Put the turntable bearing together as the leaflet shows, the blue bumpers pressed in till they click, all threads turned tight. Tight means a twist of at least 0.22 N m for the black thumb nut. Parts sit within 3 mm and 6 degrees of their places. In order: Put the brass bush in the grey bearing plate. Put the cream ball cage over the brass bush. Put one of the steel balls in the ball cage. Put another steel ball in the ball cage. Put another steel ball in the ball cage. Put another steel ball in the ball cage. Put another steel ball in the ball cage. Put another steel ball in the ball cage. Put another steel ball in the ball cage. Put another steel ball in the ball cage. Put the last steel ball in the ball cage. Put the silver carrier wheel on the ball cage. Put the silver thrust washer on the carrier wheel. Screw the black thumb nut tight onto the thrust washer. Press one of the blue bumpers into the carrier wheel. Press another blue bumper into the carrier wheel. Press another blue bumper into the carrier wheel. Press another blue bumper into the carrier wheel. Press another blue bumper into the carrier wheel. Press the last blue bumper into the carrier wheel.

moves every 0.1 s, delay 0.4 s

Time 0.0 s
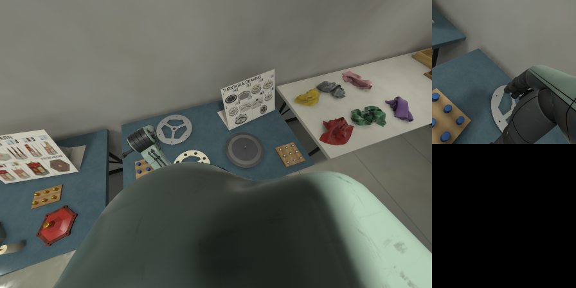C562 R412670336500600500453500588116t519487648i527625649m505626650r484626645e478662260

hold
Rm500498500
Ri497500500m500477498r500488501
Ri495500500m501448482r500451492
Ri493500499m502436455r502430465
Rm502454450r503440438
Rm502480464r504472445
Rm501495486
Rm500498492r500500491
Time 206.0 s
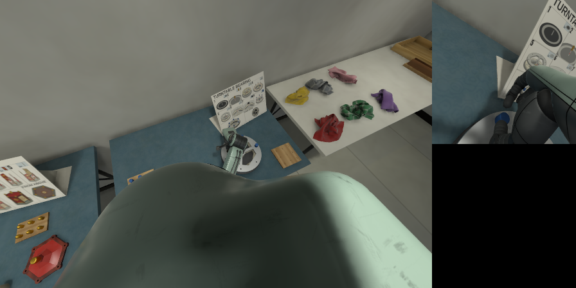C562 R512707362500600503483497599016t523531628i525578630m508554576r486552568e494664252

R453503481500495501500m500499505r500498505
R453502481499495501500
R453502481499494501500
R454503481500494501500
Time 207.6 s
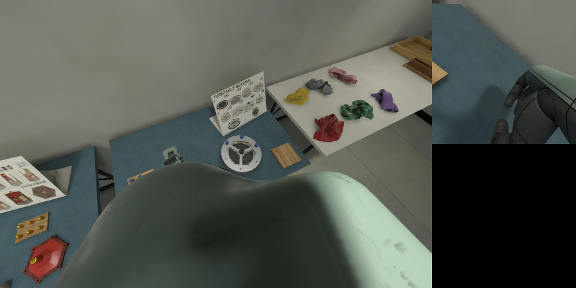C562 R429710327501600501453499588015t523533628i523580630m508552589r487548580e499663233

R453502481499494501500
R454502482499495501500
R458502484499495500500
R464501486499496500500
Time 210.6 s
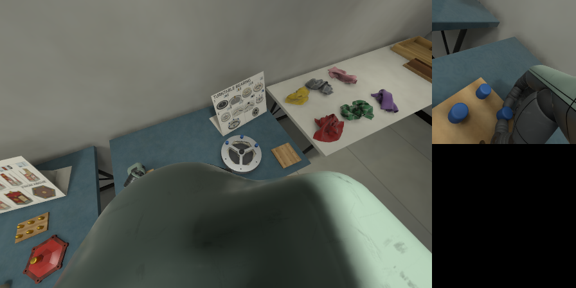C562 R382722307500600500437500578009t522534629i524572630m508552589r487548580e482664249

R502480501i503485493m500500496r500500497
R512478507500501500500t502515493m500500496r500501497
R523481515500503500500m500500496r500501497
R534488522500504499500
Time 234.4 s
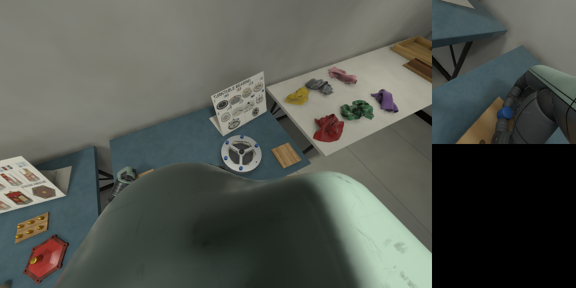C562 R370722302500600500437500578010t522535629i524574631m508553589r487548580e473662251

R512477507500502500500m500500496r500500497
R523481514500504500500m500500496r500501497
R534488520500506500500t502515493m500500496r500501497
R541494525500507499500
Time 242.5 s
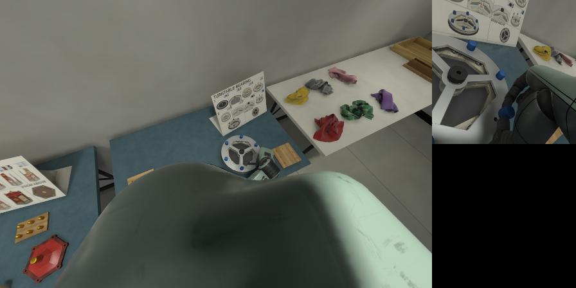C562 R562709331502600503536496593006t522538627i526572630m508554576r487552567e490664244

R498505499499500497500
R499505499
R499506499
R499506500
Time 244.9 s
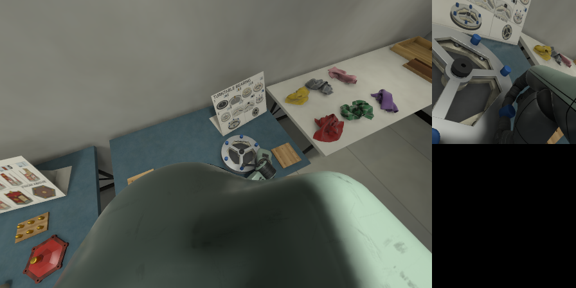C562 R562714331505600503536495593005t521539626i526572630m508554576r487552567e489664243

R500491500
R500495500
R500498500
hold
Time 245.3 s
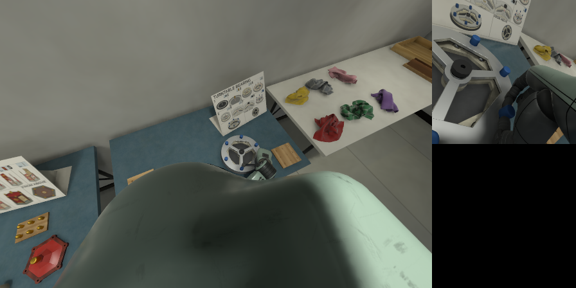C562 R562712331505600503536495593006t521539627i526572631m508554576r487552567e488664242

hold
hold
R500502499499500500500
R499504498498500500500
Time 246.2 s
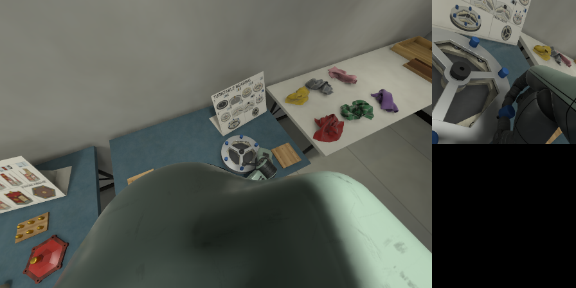C562 R562711330505600501536497593006t521539627i526572631m508554576r487552567e489664242

R500506499
R499507498
R498509498
R498510498
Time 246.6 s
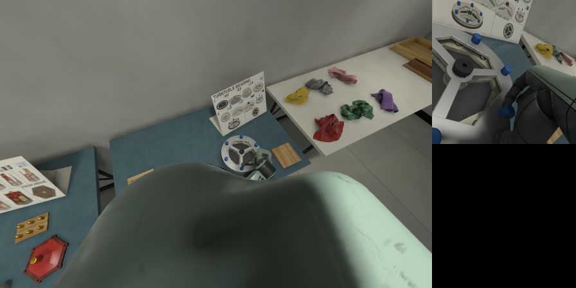C562 R562713330505600501536498593006t521539627i526572631m508554576r487552567e489664242

R498512498499500500500
R499514499
R498514499
R498514498
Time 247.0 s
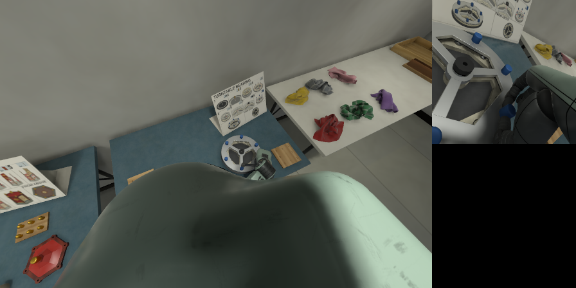C562 R562714330506600501536497593005t521539626i526572630m508554576r487552567e489664243

hold
R501501501500500500500
hold
hold
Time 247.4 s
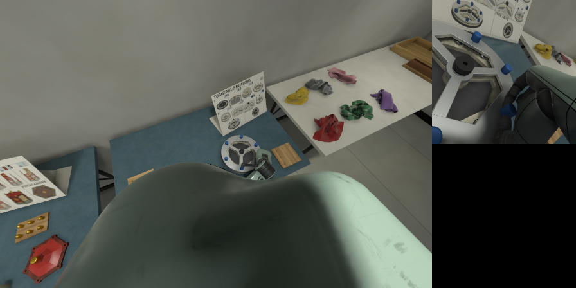C562 R562715331506600502536496593005t521540624i526573629m508554576r487552567e489664243

hold
hold
hold
hold
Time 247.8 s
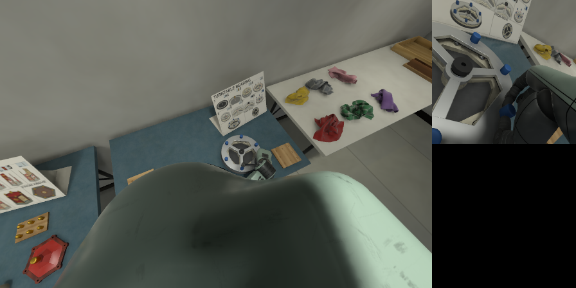C562 R562714331506600502536496593005t521539626i526573630m508554576r487552567e488664242

R499499500
R499494500
R500491500
R500490500
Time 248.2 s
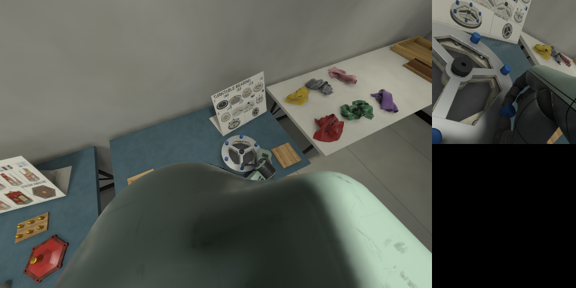C562 R562714331506600502536496593005t521539626i526573630m508554576r487552567e489664242

R500494500
R500498500
hold
hold
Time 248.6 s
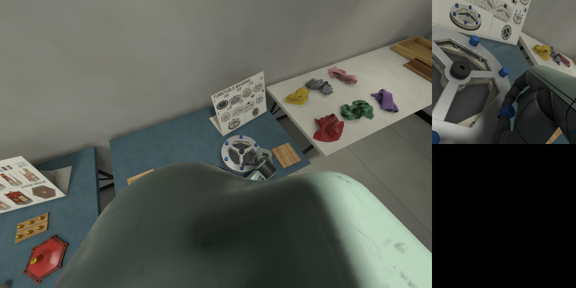C562 R562711330506600502536496593005t521539627i525572631m508554576r487552567e488664242

R500502500503500495500
R499504500506500489500
R498505500508500488500
R499504500507500489500
R500503500504500493500t502514494
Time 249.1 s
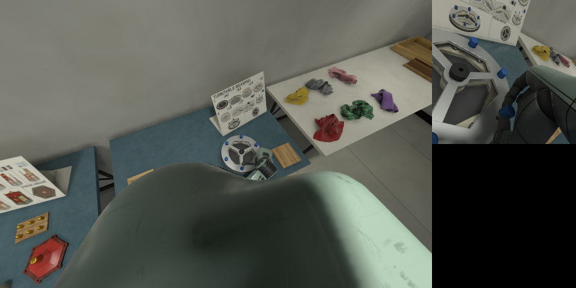C562 R562710331507600502536495593005t521539627i525572631m508554576r487552567e488664242

hold
hold
hold
hold
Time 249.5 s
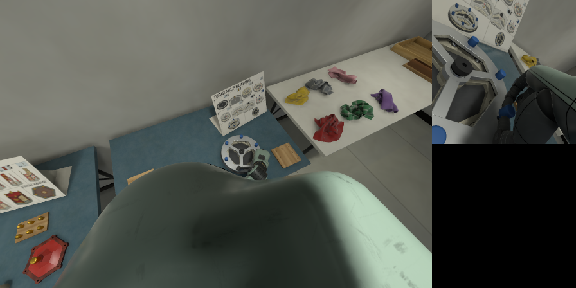C562 R563712331523596512534480592005t521539627i525572631m508554576r487552567e482663236

R501500500
hold
R501501500
R501502500
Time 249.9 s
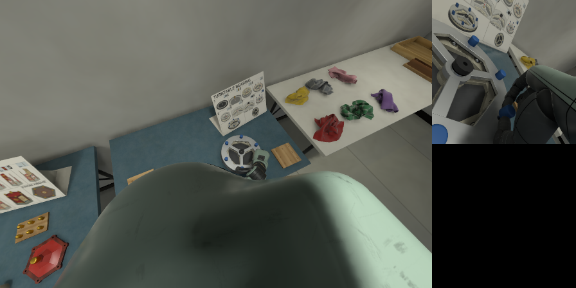C562 R562712331524596513534480592005t521539627i525572631m508554576r487552567e481663235

R500502500
hold
R500501500
R500502500
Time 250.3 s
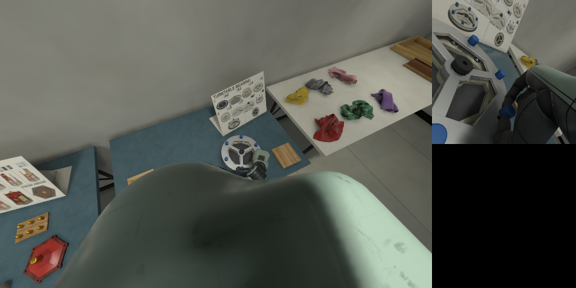C562 R563712331524596513534480592005t521539627i525572631m508554576r487552567e481663235

R500502500
R500502499
hold
R500502500
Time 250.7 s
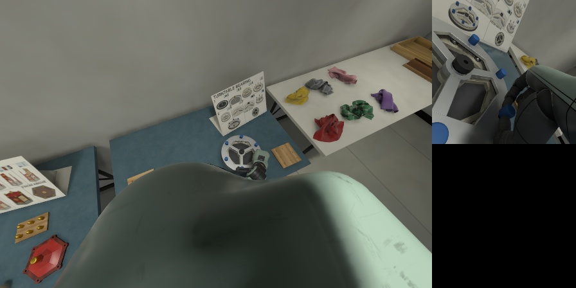C562 R563713331524596513534480592005t521539627i525572631m508554576r487552567e481663235

hold
hold
R500502500
hold
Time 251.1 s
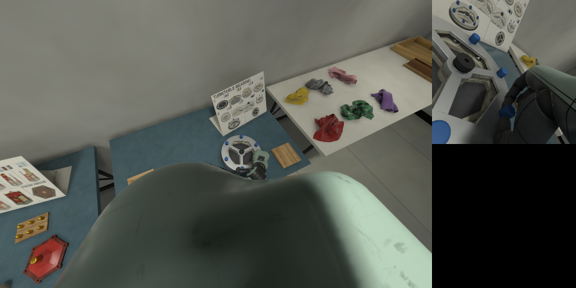C562 R563714331524596513534479592005t521539627i525572631m508554576r487552567e481663235

hold
hold
Ri501486493
Rt501506498i500493497
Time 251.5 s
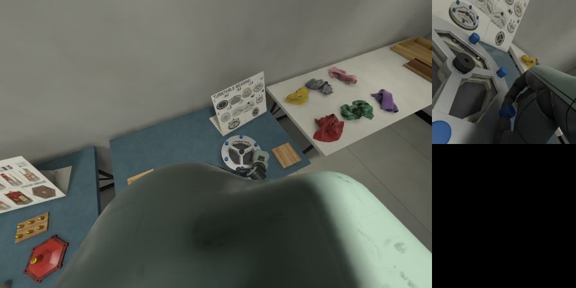C562 R563714331524596513534479592005t520539626i525572631m508554576r487552567e481663235

R499501500t500499500i501500500
Ri501500500
Rt500499500i501500500
Rt500499500i500500499
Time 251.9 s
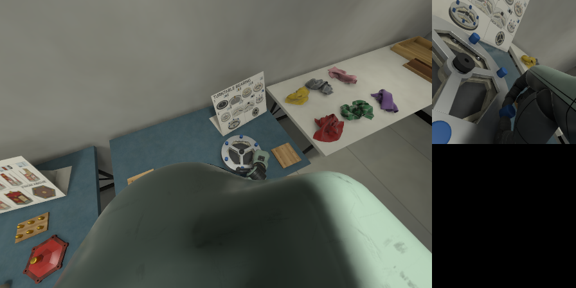C562 R563714331524596513534479592005t520539626i524573631m508554576r487552567e481663235

Rt500498500i500501499
hold
Rt501498501
R500500500
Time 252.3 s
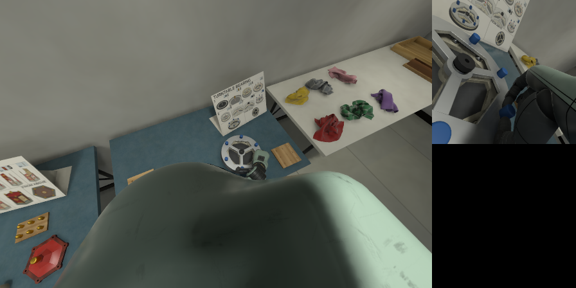C562 R563714331524596512534480592007t520538626i525575632m508554576r487552567e481663235

hold
hold
Rt500499501
Rt500495501i500503500m500500501r500500501
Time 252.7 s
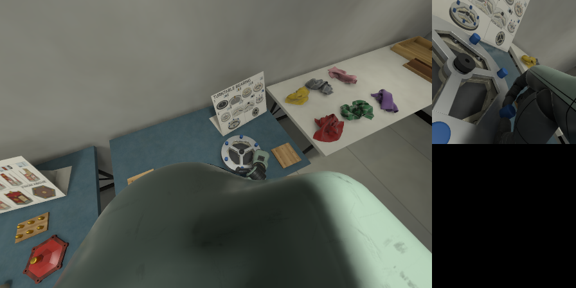C562 R563714331524596512534480592009t520537626i525576631m508554576r487552567e481663235

R500500500t501492503i499505500m500499506r500498505
R501499500500500501500t502492503i498505500m500500507r500498506
R501499500498500504500t502493503m500500507r500499506
R501499500496499507500t502494503i499501500m500500507r500499506
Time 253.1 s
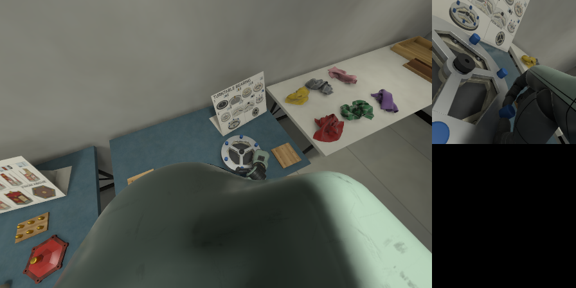C562 R563714331524596512534480592010t521536626i525576631m508554576r487552567e481663235

R501498500496499508500m500499506r500499506
R501498500496499509500t501498501r500498505
R500498500495499510500t500503499
R501498500495500509500t499505499
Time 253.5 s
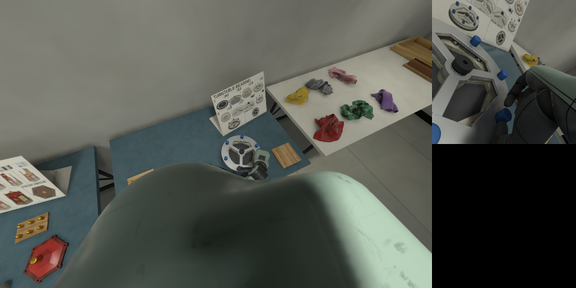C562 R563713331520597510534483592020t522529629i523581631m508553584r487550574e482663236

R501499500496500507500t499505499
R500500501498500505500
R500499501499500502500
hold
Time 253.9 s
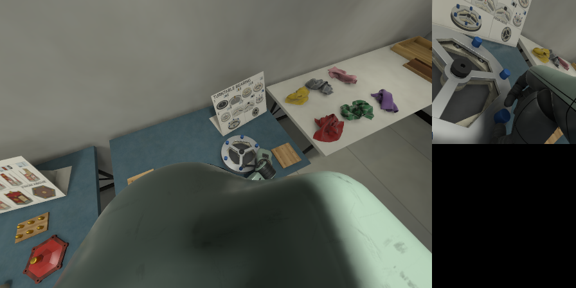C562 R562712331506600503535495594020t523527630i523581631m508552589r487548580e488664242

Rt500501500
Rm500500501
R500501500i500497500
R499503499t500503500i500495500
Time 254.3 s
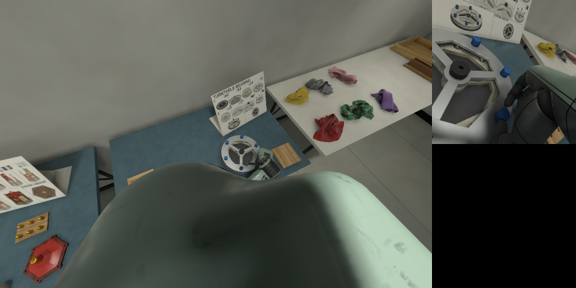C562 R562712331500600500535500594017t522531629i523581631m508552589r487548580e491664245

R498504498t499504500i500495500
Rt500504500i501495500
Ri501495500
R500500500t500502500i500495500
Rt500499499i500499499
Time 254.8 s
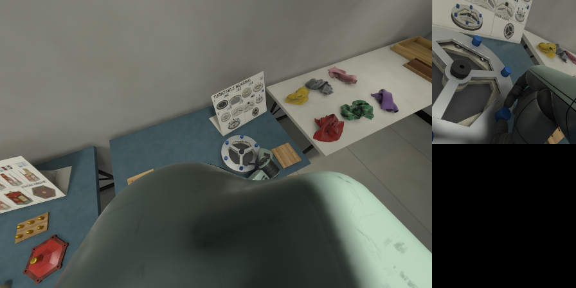C562 R562713330500600500535500594013t523533629i523577631m508552590r487548580e491664244

Rt501507496i502492496m500500497r500501498
Rt502515492i503486491m500499496r500500496
Rt502519491i503483490
Rm500500496r500500496
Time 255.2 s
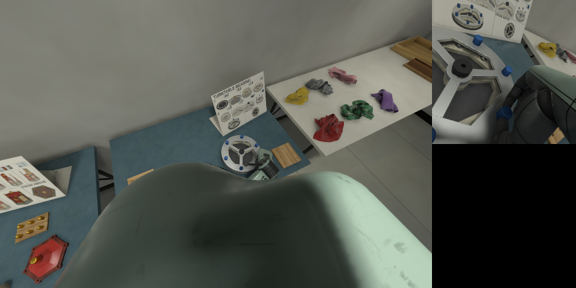C562 R562713330500600500535500594008t522536629i524573631m508552590r487548580e491664244

Rt502519491i504481490m500500496r500500497
Rm500500496r500500497
Rm500500496r500501497
Rm500500496r500501497
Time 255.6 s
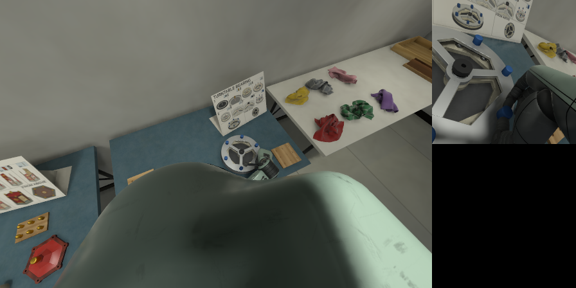C562 R562714330500600500535500594006t522537628i524572630m508552586r487548576e491664244

hold
R500502500i504481489m500501497r500501497
R500504500
R500505500
